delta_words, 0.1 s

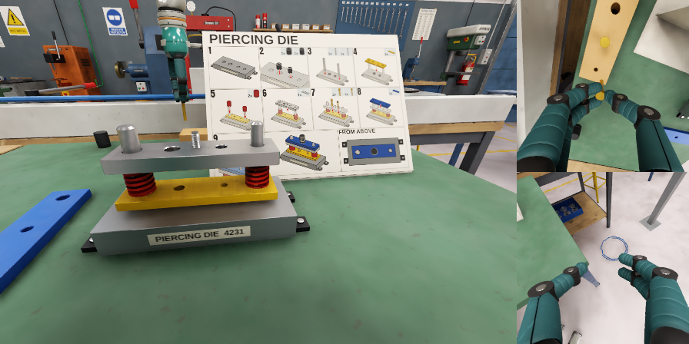R 505 77 54, 29 69 66, 91 1 -41, 44, tips 0 -31 146, 12 30 147, -12 30 147. L -197 67 590, -1 100 -1, 40 0 -91, 2, tips 0 10 145, 12 -9 146, -12 -9 146. Base. Head 46 26. Camera 1051, 0 44 90, 100 0 0

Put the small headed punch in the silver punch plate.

R right 0 open 1t500500500i500501500m500500500 L left 7 up 42 near 40 ccw 4 tipleft 1 close 2t500492497i500506497m500507497 B500500500 E499500
